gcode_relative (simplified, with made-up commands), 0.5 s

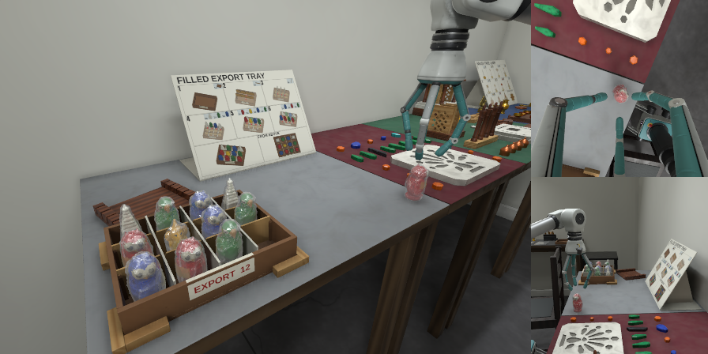R 479 -402 119, 0 1 -100, -97 24 0, 54, tips 0 -34 200, 29 17 199, -29 17 200. Base. Camera 211 219 320, 74 -53 -41, -58 -81 -1

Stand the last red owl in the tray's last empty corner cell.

G91 G1 X0.2 Y0.3 Z-4.0
